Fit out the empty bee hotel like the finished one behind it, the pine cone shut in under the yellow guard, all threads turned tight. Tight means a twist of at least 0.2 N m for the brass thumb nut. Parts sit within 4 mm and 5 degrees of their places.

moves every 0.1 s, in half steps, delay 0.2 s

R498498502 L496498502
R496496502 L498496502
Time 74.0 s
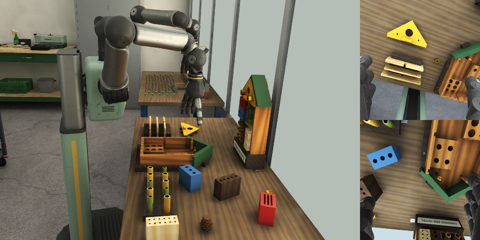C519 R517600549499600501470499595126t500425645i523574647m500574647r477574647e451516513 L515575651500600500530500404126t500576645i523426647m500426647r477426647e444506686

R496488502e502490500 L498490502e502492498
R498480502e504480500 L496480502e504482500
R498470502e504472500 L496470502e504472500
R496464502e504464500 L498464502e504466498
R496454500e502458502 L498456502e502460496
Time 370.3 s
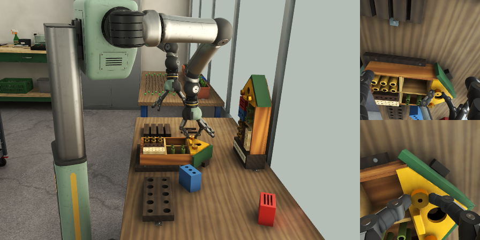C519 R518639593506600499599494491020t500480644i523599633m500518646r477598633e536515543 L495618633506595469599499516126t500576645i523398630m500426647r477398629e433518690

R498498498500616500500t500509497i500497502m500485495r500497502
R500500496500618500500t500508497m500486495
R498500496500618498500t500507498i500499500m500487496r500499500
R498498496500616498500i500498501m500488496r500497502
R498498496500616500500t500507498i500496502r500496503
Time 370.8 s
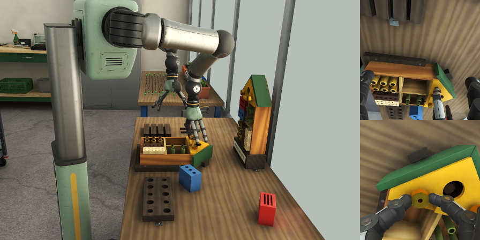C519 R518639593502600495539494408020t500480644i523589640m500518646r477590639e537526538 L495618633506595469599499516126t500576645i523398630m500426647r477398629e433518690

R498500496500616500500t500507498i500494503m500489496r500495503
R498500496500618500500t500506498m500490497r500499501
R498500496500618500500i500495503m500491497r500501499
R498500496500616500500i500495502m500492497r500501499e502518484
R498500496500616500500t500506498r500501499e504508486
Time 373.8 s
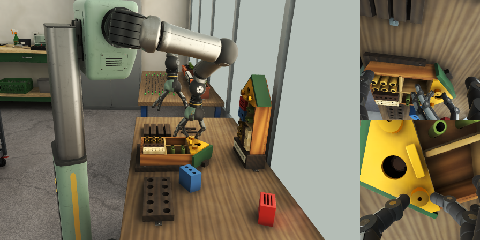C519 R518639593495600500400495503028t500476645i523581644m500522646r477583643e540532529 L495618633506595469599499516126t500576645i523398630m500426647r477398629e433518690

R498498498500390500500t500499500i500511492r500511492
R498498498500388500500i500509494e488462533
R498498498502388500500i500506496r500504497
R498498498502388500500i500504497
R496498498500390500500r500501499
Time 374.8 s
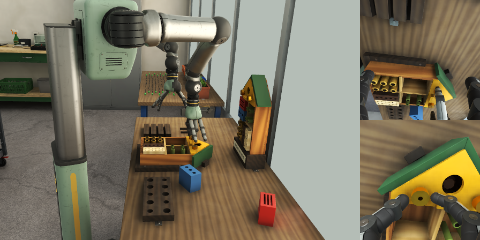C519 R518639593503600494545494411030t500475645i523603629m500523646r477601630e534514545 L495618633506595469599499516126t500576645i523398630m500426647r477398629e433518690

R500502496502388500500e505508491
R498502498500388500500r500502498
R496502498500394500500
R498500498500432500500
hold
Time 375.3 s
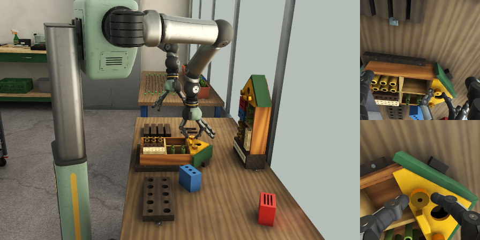C519 R518640593506600499600494493030t500475645i523603629m500523646r477601630e536517543 L496618633506595469599499516126t500576645i523398630m500426647r477398629e434517690

R500498496500496500500
hold
Rt500502500m500499500r500502498
Rt500504500m500496500
Rt500505498i500499500m500493498r500501499
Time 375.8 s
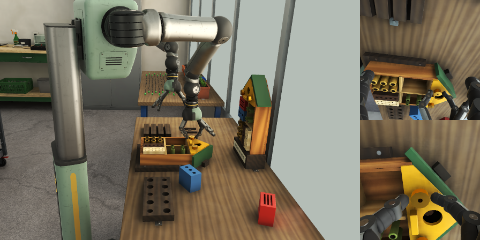C519 R518640593505600500599495514030t500475645i523603629m500523646r477601631e535514544 L495618633506595469599499516126t500576645i523398630m500426647r477398629e434517690

Rt500501500i500500499m500500501r500502498
R498498498500504500500t500502500i500500499m500498500
R498498498500520500500t500507498i500498502m500489496r500500499
R498498498500542500500t500514495m500479491r500497502
R498498498500572500500t500515494i500495504m500477490r500495504
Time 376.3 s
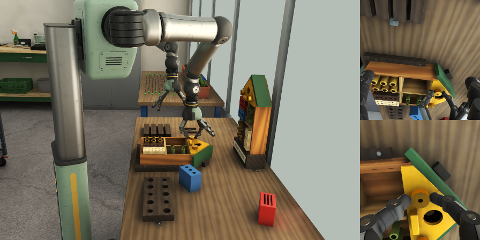C519 R518640593505600500599495511025t500478645i523602629m500521647r477600632e535514544 L495618633506595469599499516126t500576645i523398630m500426647r477398629e433517690

R498498498500600500500t500513495i500494505m500479492r500495504
R500498498500614500500t500512496i500494505m500480493r500496503
R498498496500616498500t500511496i500493505m500482493
R498498496500618498500i500493505m500482494r500498501
R498498496500618500500t500510497i500493504m500484494r500498501
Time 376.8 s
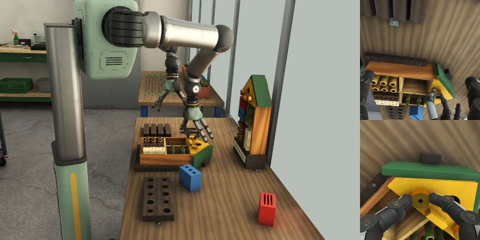C519 R518640593504600496576494436021t500480644i523595635m500519646r477591638e537521541 L495618633506595469599499516126t500576645i523398630m500426647r477398629e433517690

R498498498500618500500i500493504
R498498496500616500500t500509497i500493504m500485495r500496502
R498498496500616500500i500493504m500486495r500495503
R498500496500616500500t500508497i500493504m500487495r500495503
R498500496500616500500i500494503m500488496r500496502
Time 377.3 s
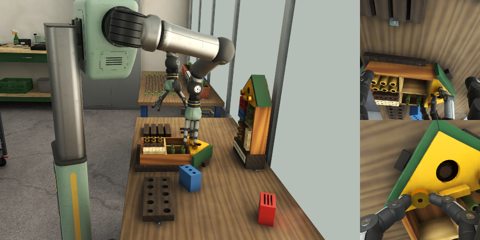C519 R518640593499600495477494403021t500480644i523584642m500519646r477587641e538532535 L495618633506595469599499516126t500576645i523398630m500426647r477398629e433517690

R498500496500616500500m500489496e502524480
R498500498500616500500r500498501e503508488
R498498498500616500500t500509497m500488496r500497501
R498498498500616500500e504506486
R498500496500616500500t500510497m500487495
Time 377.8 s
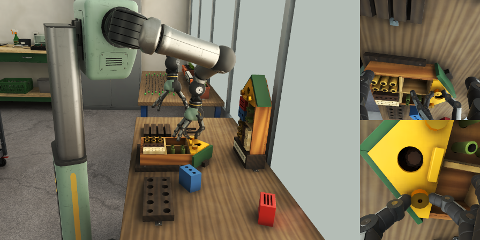C519 R518640593495600498403495475022t500479644i523578645m500519646r477582644e538538529 L495618633506595469599499516126t500576645i523398630m500426647r477398629e433518690

R498500496500618500500r500498501e500518482
R498498496500618500500
R498498498500614500500m500487496
R498500498500610500500e495522489
R498500498500574500500
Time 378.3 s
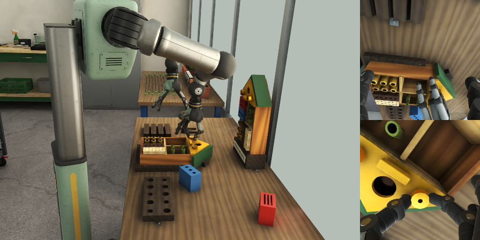C519 R518640593496600503433495574021t500480644i523578645m500519646r477578645e538543524 L495618633506595469599499516126t500576645i523398630m500426647r477398629e433517690

hold
R500498498500506500500t500508498m500488496
hold
hold
Rt500507498m500490497e504488504
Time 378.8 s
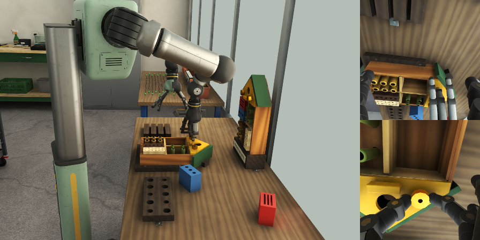C519 R518640593498600504471495596022t500480644i523578645m500519646r477578645e538546522 L495618633506595469599499516126t500576645i523398630m500426647r477398629e433518690

R498500498500498500500t500503499m500496499
Rt500499500m500501500
R498498498502492500500e504488504
R500498498502454500500t500499500e507472511
R500496498500414500500t500499500m500501500
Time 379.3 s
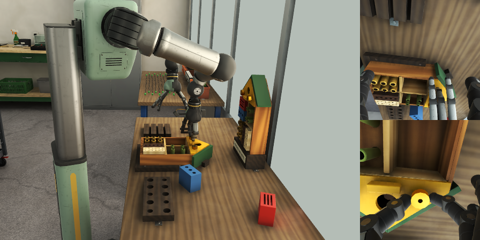C519 R518640593498600504470495595024t500479645i523578645m500520646r477578645e538544523 L495618633506595469599499516126t500576645i523398630m500426647r477398629e433518690

R498494498500396500500t500498500m500502500
R498494498500390500500i500503499r500503499e504464523
R500496498500390500500t500498500i500508496r500508496
R500496498500388500500
R500496498500388500500i500513492m500501500r500512493
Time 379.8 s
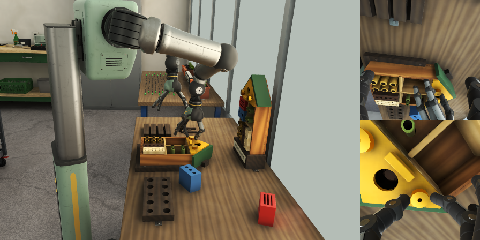C519 R518639593495600502409495542028t500477645i523580645m500522646r477580645e540536527 L495618633506595469599499516126t500576645i523398630m500426647r477398629e433518690

R498496498502388500500t500499500i500513491r500513491
R498496498500390500500i500513491r500512491
R498498498500388500500i500510493r500510492
R498498498500390500500i500507495r500507494
R498498498500390500500r500505496
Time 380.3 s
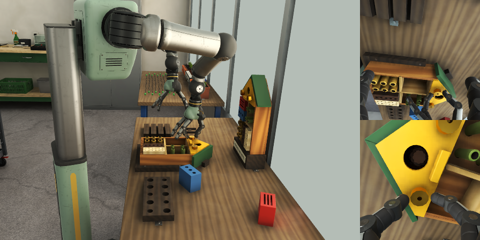C519 R518639593496600496418495442030t500475645i523597634m500523646r477596634e539528534 L495618633506595469599499516126t500576645i523398630m500426647r477398629e433518690

R498498498500388500500
R498498498502388500500i500501499
R496498498502390500500
R498500496500388500500
R498502496500390500500e495494509
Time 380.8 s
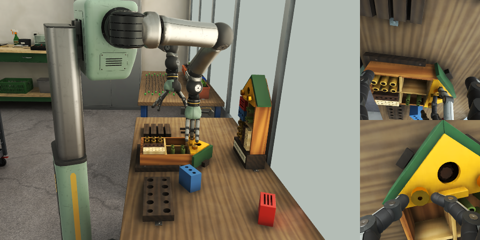C519 R518639593501600495508494400030t500475645i523601630m500523646r477603629e536519542 L495618633506595469599499516126t500576645i523398630m500426647r477398629e433518690

R498502498500392500500e505522489
R498502496500390500500e510524479
R500502496500388500500
R498502496500390500500
R498498498502396500500
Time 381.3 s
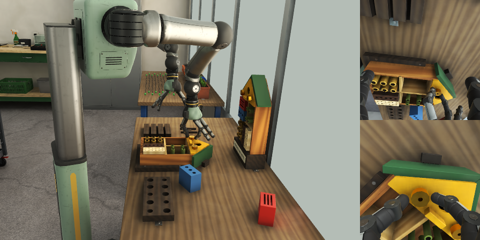C519 R518640593505600497589494456030t500475645i523601630m500523646r477603629e536518542 L495618633506595469599499516126t500576645i523398630m500426647r477398629e434517690

R498500498502436500500
R498498498500476500500
hold
hold
Rt500502500m500499500
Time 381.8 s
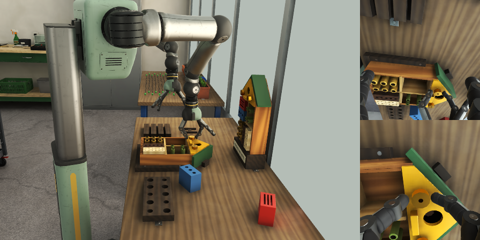C519 R518640593506600500599494515030t500475645i523601630m500523646r477603629e535513544 L495618633506595469599499516126t500576645i523398630m500426647r477398629e433518690

Rt500504500m500495500
Rt500506499i500500499m500491498r500499501
R498500498500504500500t500501500i500501499m500499500r500500501
R498500498500522500500t500501500m500498500
R498498498500544500500t500507498i500501499m500489497r500497503
R498498498500576500500t500512496i500498502m500481493r500494505
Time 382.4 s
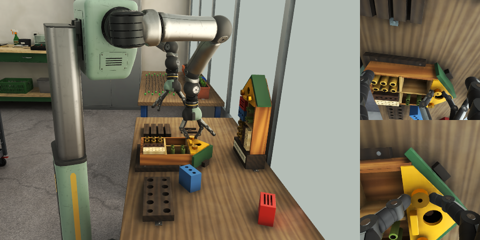C519 R518640593506600500599494513024t500478645i523600632m500520646r477603629e535513544 L495618633506595469599499516126t500576645i523398630m500426647r477398629e433518690

R498498498500602500500t500512495i500494505m500480492r500493506
R498500498500616500500t500510497i500493505m500484494r500493506
R498498498500618500500t500507498i500493505m500487496r500494505
R498498498500616500500t500506498m500489496r500494504
R498498498500616500500t500505499i500494504m500490497
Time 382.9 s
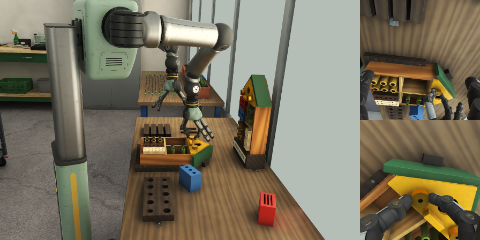C519 R518640593504600496581494442020t500481644i523595636m500518646r477595635e536521541 L495618633506595469599499516126t500576645i523398630m500426647r477398629e433518690

R498498496500618498500t500504499i500494504m500491497
R498500496500618498500i500496502m500493498r500502498
R498500498500618500500t500503499i500499500m500494498r500505496
R500500496500618500500i500502499m500495498r500507495
R500500496500616500500i500502499m500496499r500509494e502528478
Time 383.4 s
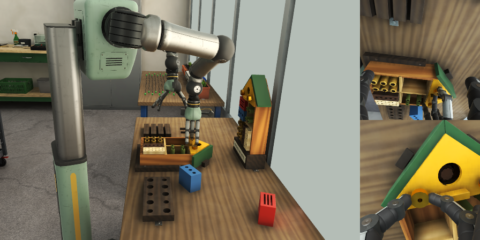C519 R518640593500600494487494401021t500480645i523586642m500518646r477585642e538531535 L495618633506595469599499516126t500576645i523398630m500426647r477398629e433518690

R500500496500618500500t500502499i500502498r500509494
R498500496500618500500t500503499i500503498m500495499e502516482
R498500496500618500500t500504499i500501499m500494498e504508482
R500498496500616500500i500499500r500501499
R498498496500618500500e502514482
